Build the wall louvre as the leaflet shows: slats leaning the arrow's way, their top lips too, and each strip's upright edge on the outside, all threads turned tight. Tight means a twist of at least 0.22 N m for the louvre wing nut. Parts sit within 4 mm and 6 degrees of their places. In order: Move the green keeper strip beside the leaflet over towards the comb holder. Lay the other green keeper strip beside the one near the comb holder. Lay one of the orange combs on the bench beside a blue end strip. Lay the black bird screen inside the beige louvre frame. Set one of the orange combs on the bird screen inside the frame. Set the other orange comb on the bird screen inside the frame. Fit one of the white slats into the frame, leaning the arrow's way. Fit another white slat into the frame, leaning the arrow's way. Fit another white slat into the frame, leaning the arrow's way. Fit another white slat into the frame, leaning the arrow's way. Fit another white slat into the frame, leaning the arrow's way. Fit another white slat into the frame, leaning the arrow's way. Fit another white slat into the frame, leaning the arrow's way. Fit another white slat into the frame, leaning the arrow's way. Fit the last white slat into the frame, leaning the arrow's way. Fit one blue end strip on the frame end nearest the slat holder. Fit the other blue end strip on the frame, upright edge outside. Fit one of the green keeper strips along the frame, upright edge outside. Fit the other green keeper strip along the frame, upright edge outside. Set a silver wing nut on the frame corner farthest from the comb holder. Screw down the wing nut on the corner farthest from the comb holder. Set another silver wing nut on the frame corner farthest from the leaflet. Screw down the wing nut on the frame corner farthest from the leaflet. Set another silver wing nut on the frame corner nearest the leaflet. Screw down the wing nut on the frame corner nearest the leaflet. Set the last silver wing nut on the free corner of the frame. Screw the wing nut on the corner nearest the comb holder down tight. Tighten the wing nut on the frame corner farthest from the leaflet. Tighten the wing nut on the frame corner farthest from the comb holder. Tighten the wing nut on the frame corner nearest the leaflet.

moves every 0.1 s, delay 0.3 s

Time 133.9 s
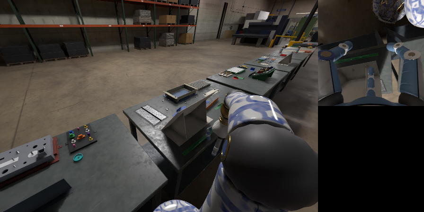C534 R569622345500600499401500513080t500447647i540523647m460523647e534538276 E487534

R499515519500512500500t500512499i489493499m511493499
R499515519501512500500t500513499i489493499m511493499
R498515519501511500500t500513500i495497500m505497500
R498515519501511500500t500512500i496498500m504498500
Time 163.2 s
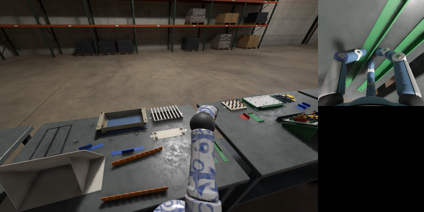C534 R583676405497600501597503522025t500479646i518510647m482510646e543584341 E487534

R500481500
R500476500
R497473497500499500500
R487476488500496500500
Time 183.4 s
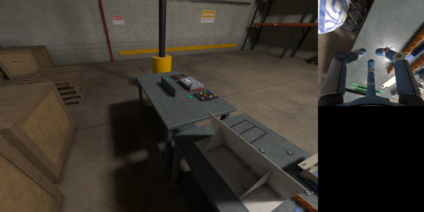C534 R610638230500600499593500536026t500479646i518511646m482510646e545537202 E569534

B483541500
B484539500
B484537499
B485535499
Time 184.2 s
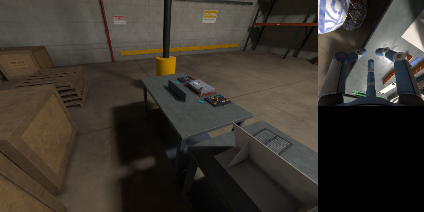C534 R610639230500600499593500536026t500479646i518511646m482510646e545537202 E569534

B492518500
B494513500
B496509500
B498505500
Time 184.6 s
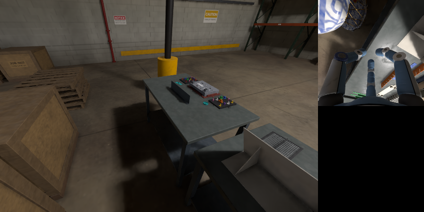C535 R610638230500600499593500536026t500479646i518511646m482510646e543537203 E569534

hold
B500502500
B500504500
B500507500
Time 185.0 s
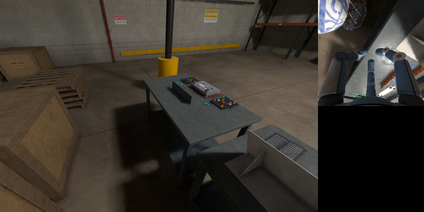C534 R610638230500600499593500536026t500479646i518511646m482510646e544537204 E569534

B500510500
B500512500
B500514500
B500516500
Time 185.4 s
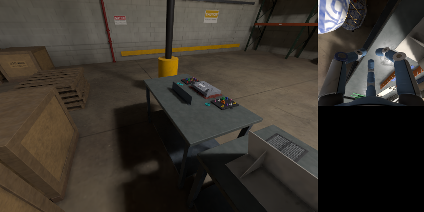C534 R610639231500600499593500536026t500479646i518511646m482510646e543537204 E569534

B500518500
B500520500
B500522499
B500525499
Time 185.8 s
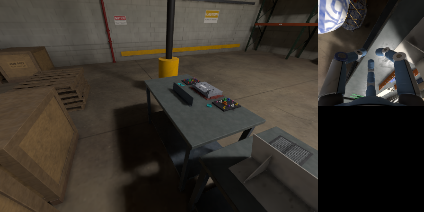C534 R610639230500600499593500536026t500479646i518511646m482510646e543537204 E569534

B500527500
B500529500
B500531500
B500533500
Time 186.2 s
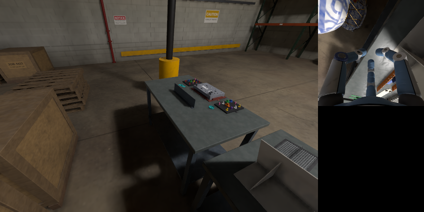C534 R610639230500600499593500536026t500479646i518511646m482510646e544537202 E569534

B500534500
B500536500
B500538500
B500540499
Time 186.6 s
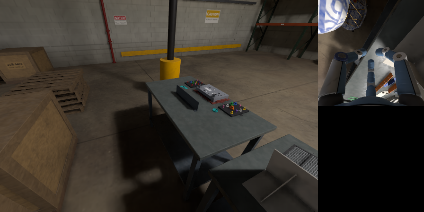C534 R610638230500600499593500536026t500479646i518511646m482510646e543537204 E569534

B500541499
B500543500
B500545500
B500546500
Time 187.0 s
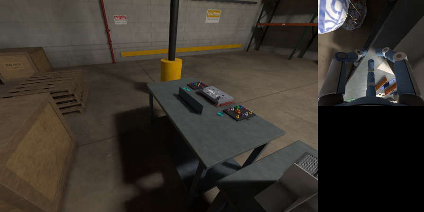C534 R610639231500600499593500536026t500479646i518511646m482510646e544537202 E569534

B500547500
B500549500
B500549499
B500551499
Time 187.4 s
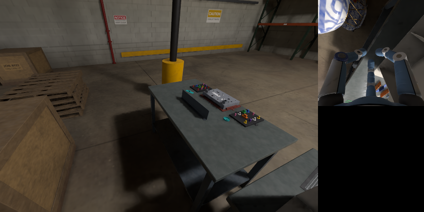C534 R610639231500600499593500536026t500479646i518511646m482510646e544537201 E569534

B500552500
B500553500
B500553500
B500553499
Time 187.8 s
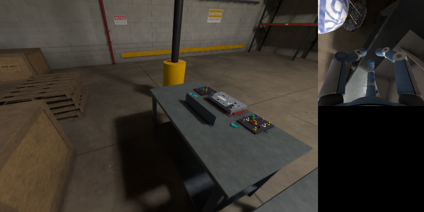C534 R610639231500600499593500536026t500479646i518511646m482510646e543537204 E569534

B500554499
B500556500
B500556500
B500556500
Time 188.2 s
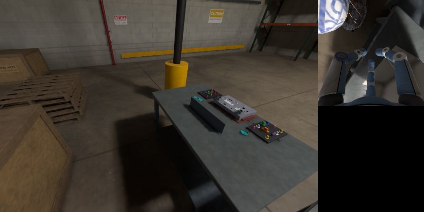C534 R610639231500600499593500536026t500479646i518511646m482510646e543537204 E569534

B500556500
B500556500
B501557499
B501557499
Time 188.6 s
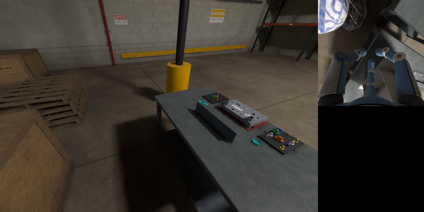C534 R610639231500600499593500536026t500479646i518511646m482510646e545537201 E569534

B500556500
B499555500
B500555499
B500555499
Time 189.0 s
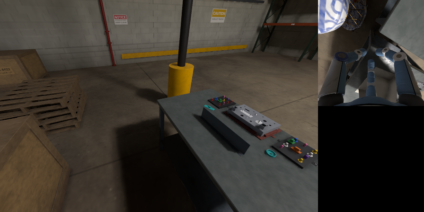C534 R610639230500600499593500536026t500479646i518511646m482510646e545537201 E569534

B500555500
B500554500
B500553500
B500552500
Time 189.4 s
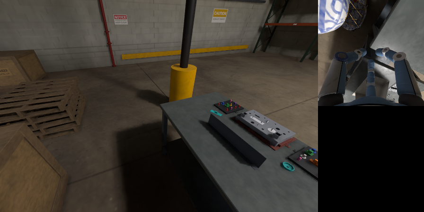C534 R610638230500600499593500536026t500479646i518511646m482510646e545537201 E569534

B500551500
B500551499
B500550499
B500548500
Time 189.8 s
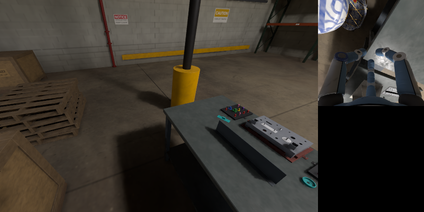C534 R610639231500600499593500536026t500479646i518511646m482510646e544537201 E569534

B500546500
B500545500
B500545500
B500543500
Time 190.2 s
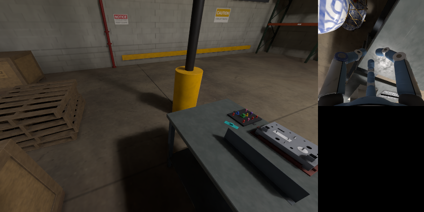C534 R610639231500600499593500536026t500479646i518511646m482510646e544537201 E569534

B500541499
B500539499
B500538500
B500536500
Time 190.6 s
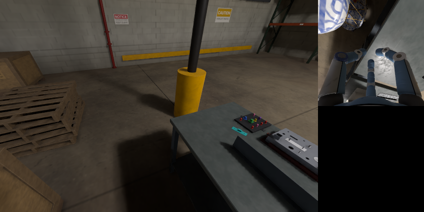C534 R610638230500600499593500536026t500479646i518511646m482510646e543537204 E569534

B500535500
B500533500
B500530500
B500528499
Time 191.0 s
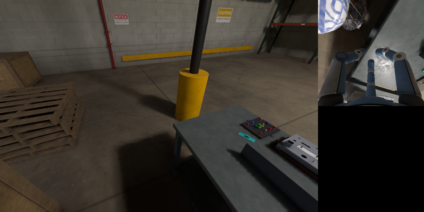C534 R610639231500600499593500536026t500479646i518511646m482510646e543537204 E569534

B500526500
B500525500
B500522500
B500520500
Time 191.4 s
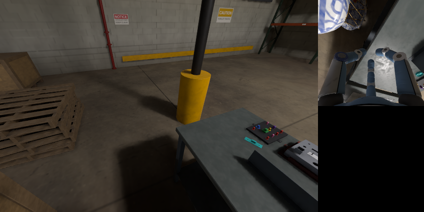C534 R610639230500600499593500536026t500479646i518511646m482510646e543537204 E569534

B500518500
B500516500
B500513500
B500511500
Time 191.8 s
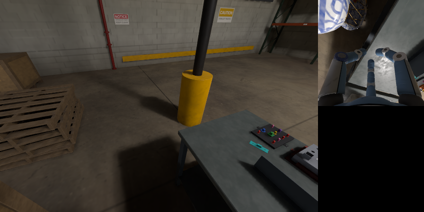C534 R610639230500600499593500536026t500479646i518511646m482510646e543537204 E569534

B500508500
B500506500
B500504500
hold
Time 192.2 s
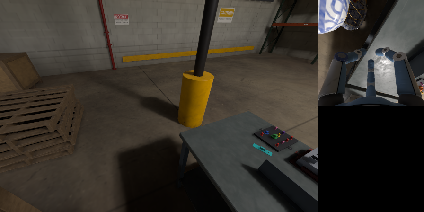C534 R610638230500600499593500536026t500479646i518511646m482510646e544537203 E569534

B500501500
B500503500
B500506500
B500508500
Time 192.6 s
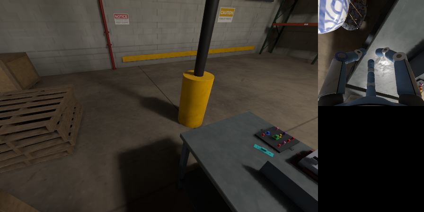C534 R610639231500600499593500536026t500479646i518511646m482510646e543537204 E569534

B500510500
B500513500
B500516500
B500518500
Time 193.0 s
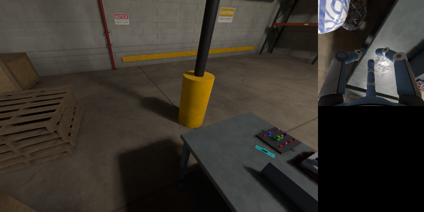C534 R610639231500600499593500536026t500479646i518511646m482510646e543537204 E569534

B500519500
B500521500
B500524500
B500527499
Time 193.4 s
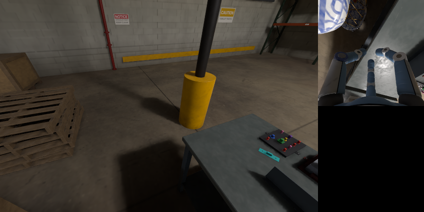C534 R610639231500600499593500536026t500479646i518511646m482510646e544537203 E569534

B500529499
B500531500
B500533500
B500534500
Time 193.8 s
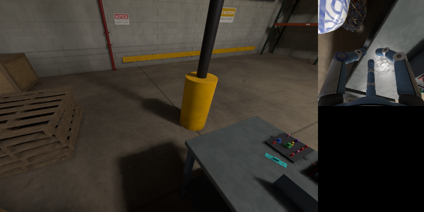C534 R610639231500600499593500536026t500479646i518511646m482510646e544537202 E569534

B500536500
B500538500
B500540500
B500542500
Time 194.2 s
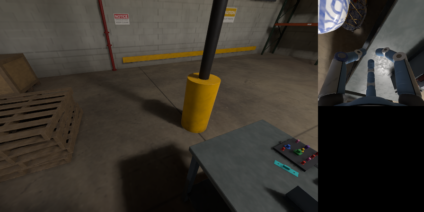C534 R610639231500600499593500536026t500479646i518511646m482510646e543537204 E569534

B500543500
B500545500
B500546500
B500548500
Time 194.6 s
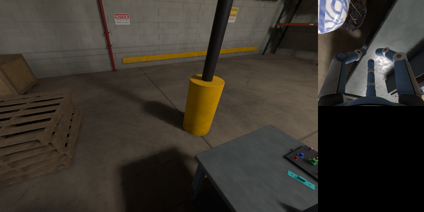C534 R610639230500600499593500536026t500479646i518511646m482510646e543537204 E569534

B500549500
B500550500
B500551500
B500552500
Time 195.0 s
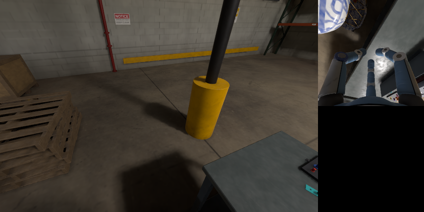C534 R610638230500600499593500536026t500479646i518511646m482510646e544537201 E569534

B500553500
B500554500
B500555500
B500555500
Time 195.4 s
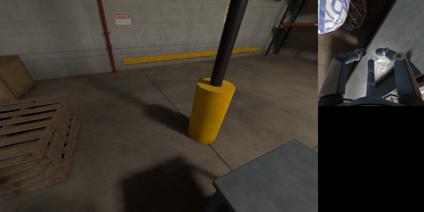C534 R610639230500600499593500536026t500479646i518511646m482510646e543537204 E569534

B500555500
B500555500
B500556499
B500556499
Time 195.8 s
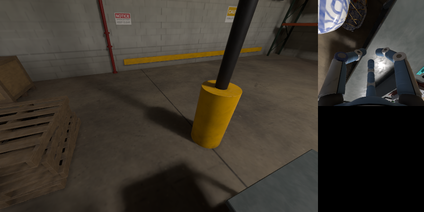C534 R610639230500600499593500536026t500479646i518511646m482510646e545537201 E569534

B500557500
B500557500
B500556500
B500555500
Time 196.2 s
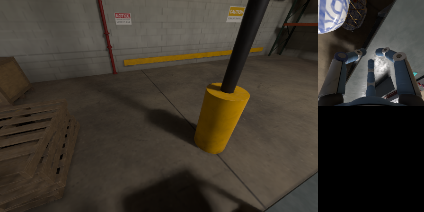C534 R610639231500600499593500536026t500479646i518511646m482510646e543537204 E569534

B500555500
B500555500
B500555500
B500554500
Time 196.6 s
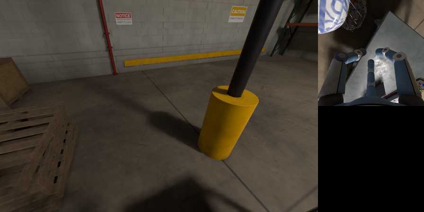C534 R610639230500600499593500536026t500479646i518511646m482510646e543537204 E569534

B500553500
B500552500
B500551500
B500550500
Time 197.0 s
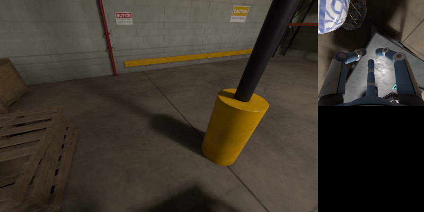C534 R610639230500600499593500536026t500479646i518511646m482510646e543537204 E569534

B500549500
B500548500
B500547500
B500545500
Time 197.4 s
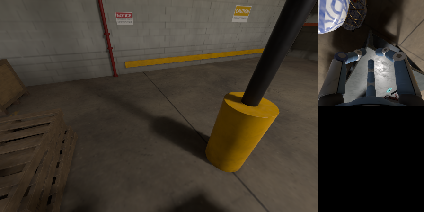C534 R610639230500600499593500536026t500479646i518511646m482510646e543537204 E569534

B500543500
B500541500
B500540500
B500539500
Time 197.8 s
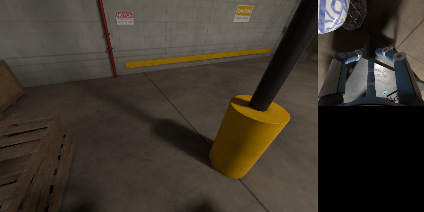C534 R610638230500600499593500536026t500479646i518511646m482510646e543537204 E569534

B500537499
B501535499
B500533500
B500530500
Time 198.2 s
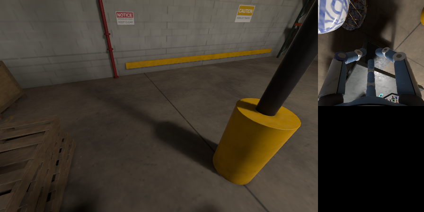C534 R610638230500600499593500536026t500479646i518511646m482510646e544537202 E569534

B500528500
B500527500
B500525500
B500522500
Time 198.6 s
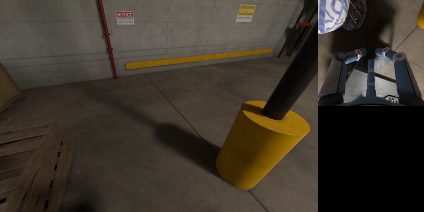C534 R610638231500600499593500536026t500479646i518511646m482510646e544537204 E569534

B500520500
B500518500
B500515500
B500513500
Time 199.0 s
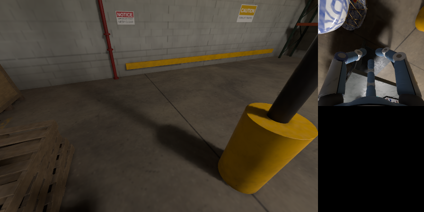C534 R610639231500600499593500536026t500479646i518511646m482510646e543537204 E569534

B500511500
B500508500
B500506500
hold
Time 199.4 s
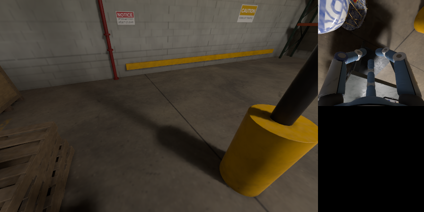C534 R610639230500600499593500536026t500479646i518511646m482510646e543537204 E569534

hold
hold
hold
hold
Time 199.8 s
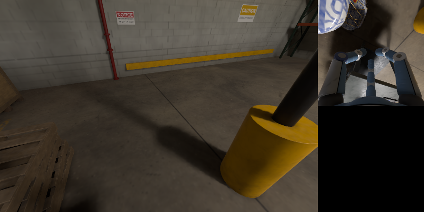C535 R610638230500600499593500536026t500479646i518511646m482510646e544537204 E569534

E497501
E480504
E452510
E419517
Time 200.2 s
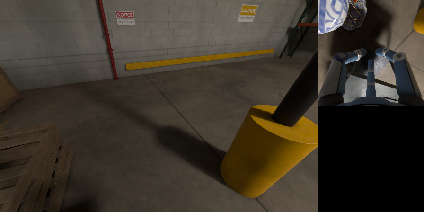C535 R610639231500600499593500536026t500479646i518511646m482510646e543537204 E569534

E388523
E366528
E353531
E354531
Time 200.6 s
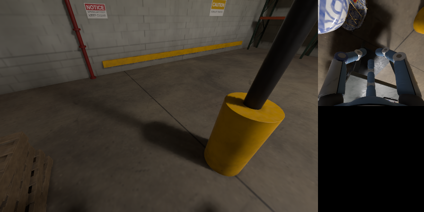C539 R602637270500600499574500567026t500479646i518511646m482510646e549536222 E548539

E365528
E388523
E419517
hold
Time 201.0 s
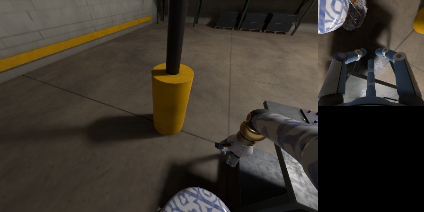C545 R565635319501600500528500596026t500479646i518511646m482510646e546533250 E516545

hold
hold
hold
hold
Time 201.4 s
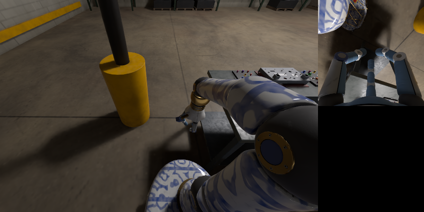C549 R538633334501600500500500600026t500479646i518511646m482510646e539532263 E500549

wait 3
B501500500
B503500500
B505500500
B507500500
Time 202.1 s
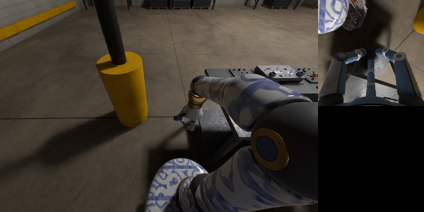C549 R538633335501600500500500600026t500479646i518511646m482510646e539532263 E500549

B508500500
B510500500
B512500500
B514500500
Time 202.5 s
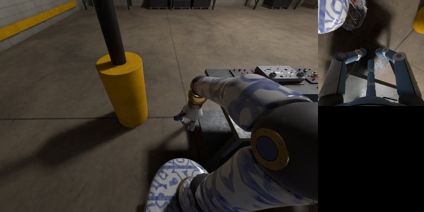C549 R538633335501600500500500600026t500479646i518511646m482510646e539532262 E500549

B516500500
B517500500
B519500501
B521500501
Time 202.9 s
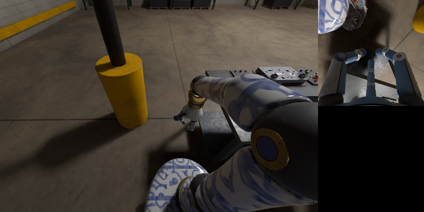C549 R538633335501600500500500600026t500479646i518511646m482510646e539532262 E500549

B523500500
B524500500
B525500500
B527500500
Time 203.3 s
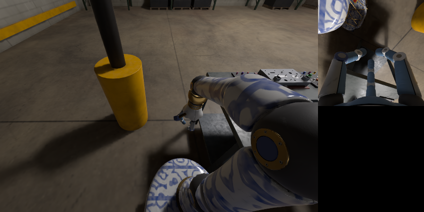C549 R538633335501600500500500600026t500479646i518511646m482510646e539532263 E500549

B529500500
B530500500
B532500500
B533500501
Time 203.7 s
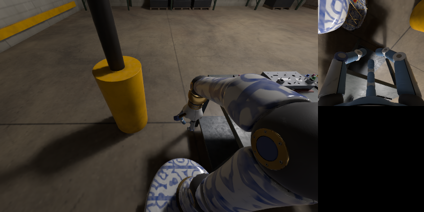C549 R538633335501600500500500600026t500479646i518511646m482510646e539532263 E500549

B535500501
B536500500
B537500500
B539500500
